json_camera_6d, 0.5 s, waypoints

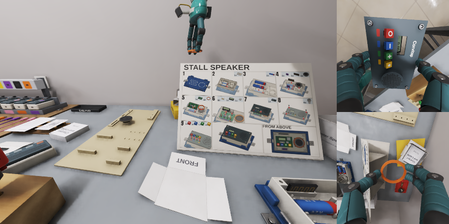R 107 -251 447, -1 93 37, -9 -37 93, 50, tips 0 -34 145, 12 33 146, -12 33 146. L -350 159 -75, 0 93 37, -59 -30 75, 97, tips 0 58 145, 12 -56 147, -12 -56 147. Base. Head -46 22. Camera 253, 0 -93 -37
{"right": {"position": [0.107, -0.251, 0.447], "rotation": [-0.996, 0.026, -0.084, -0.088, -0.365, 0.927], "gripper": 0.050, "thumb": [0.000, -0.034, 0.145], "index": [0.012, 0.033, 0.146], "middle": [-0.012, 0.033, 0.146]}, "left": {"position": [-0.350, 0.159, -0.075], "rotation": [-0.805, 0.215, -0.553, -0.593, -0.299, 0.748], "gripper": 0.097, "thumb": [0.000, 0.058, 0.145], "index": [0.012, -0.056, 0.147], "middle": [-0.012, -0.056, 0.147]}, "base": [0.000, 0.000, 0.000], "head": [-0.804, 0.383]}

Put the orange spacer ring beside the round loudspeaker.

{"right": {"position": [0.107, -0.251, 0.447], "rotation": [-0.996, 0.025, -0.084, -0.088, -0.366, 0.927], "gripper": 0.035, "thumb": [0.000, -0.022, 0.143], "index": [0.012, 0.025, 0.145], "middle": [-0.012, 0.025, 0.145]}, "left": {"position": [-0.349, 0.158, -0.075], "rotation": [-0.805, 0.215, -0.553, -0.593, -0.299, 0.747], "gripper": 0.082, "thumb": [0.000, 0.012, 0.139], "index": [0.012, -0.020, 0.144], "middle": [-0.012, -0.023, 0.144]}, "base": [0.006, 0.011, 0.014], "head": [-0.803, 0.383]}
